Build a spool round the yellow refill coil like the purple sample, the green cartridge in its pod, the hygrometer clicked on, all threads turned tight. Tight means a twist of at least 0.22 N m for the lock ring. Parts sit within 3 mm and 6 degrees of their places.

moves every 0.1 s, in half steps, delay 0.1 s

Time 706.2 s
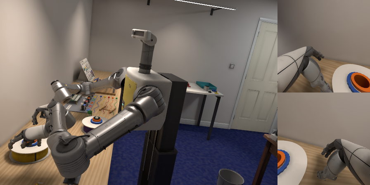C516 R373656540491598485405496530055t513515634i526587636m507586635r489543571e423616624 L385649472455586525574519565103t509510633i525387635m507387635r489456571e461605396

R506500608495514503500r500500501e562466586 L504496498497498499500
R512502607495514504500
R519502606495514504500m500501500
R527502604495514504500 L502498499
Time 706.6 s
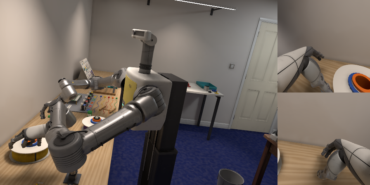C516 R374656565486597482409494541052t513517634i526586636m507585635r489544572e436608644 L386648472455587521571521567103t509510633i525387635m507387635r489456571e458601397

R535502603495514503500
R544502599493514503500
R552502597493514503500e583430554
R558502595495514504500e580428544
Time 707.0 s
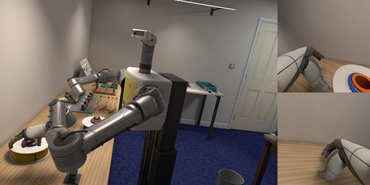C516 R382657587481596478414494550053t513516634i526586636m507586635r489544572e452593659 L385648472455587521571521567103t509510633i525387635m507387635r489456571e458601398

R561502593495514503500e572408537
R564502589495514503500e552386522
R566502584495514503500
R556502569496512502500
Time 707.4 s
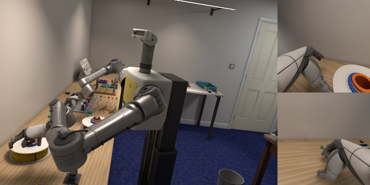C516 R394658607476594476419495559053t513516634i526586636m507586635r489544572e468573667 L385648472455587521571521567103t509510633i525387635m507387635r489456571e458601397

R545502549496508502500
R538504535496506500500e513454494
R538502533497506499500e560512516
R544500548498508501500e613544533
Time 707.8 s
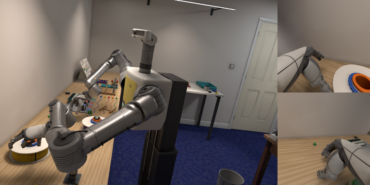C516 R402659616474593474423496563053t513516634i526586636m507586635r489544572e470553665 L385649472455587521571521567103t509510633i525387635m507387635r489456571e458601398

R560498567495510503500e658558532
R570500578493514503500e683566518
R570500578493514503500e696580494
R563502568493510503500e682594474
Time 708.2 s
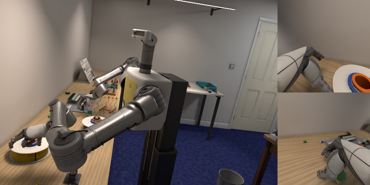C516 R415659631471592472428498570053t513516634i526586636m507586635r489544572e501565671 L386648472455587521571521567103t509510633i525387635m507387635r489456571e458601397

R553502557495508504500e646582463
R540502543497508504500e602564463
R527500529496506502500e566544471
R517500517e538526482
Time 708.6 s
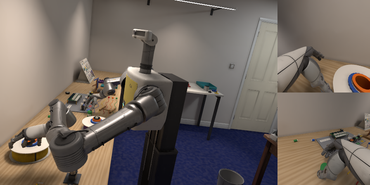C516 R424659642468590471433499574053t513516634i526586636m507586635r489544572e533580665 L386648472455587521571521567103t509510633i525387635m507387635r489456571e458601397

R510498507
hold
hold
hold
hold
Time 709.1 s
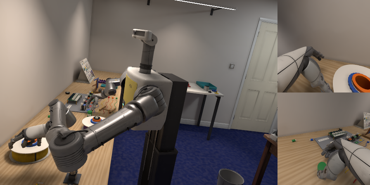C516 R426660643467590471433500574053t513516634i526586636m507586635r489544572e538584662 L385648472455587521571521567103t509510633i525387635m507387635r489456571e458601398

hold
R503498496 L503498496
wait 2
L502498499
hold
R502502499
R502510499e502522495
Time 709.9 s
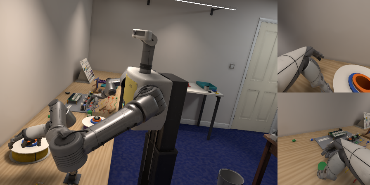C516 R426660643467590471433500574053t513516634i526586636m507586635r489544572e538584662 L385648472455587521571521567103t509510633i525387635m507387635r489456571e458601397

R504518498e510538489
R504526498e514554482
R504530500e513556481
R502526499e508548483
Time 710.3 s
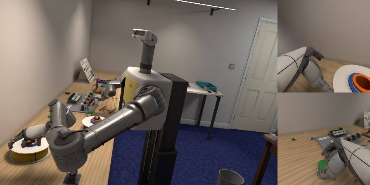C516 R426664643467590471433500574053t513516634i526586636m507586635r489544572e540591660 L385648472455587521571521567103t509510633i525387635m507387635r489456571e458601397

R502516499e507532488
R502506499e504516494
Re499506498
hold
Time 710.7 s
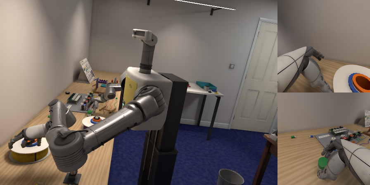C516 R426668643467590470433500574053t513516634i526586636m507586635r489544572e542598657 L385648472455587521571521567103t509510633i525387635m507387635r489456571e458601397

Rt500503500i500497500m500497500
Rt501506500i500493500m500494500
R504498498t501509500i500490499m500491500
Rt502511500i500489499m500490500
Rt501509500i500494500m500495500
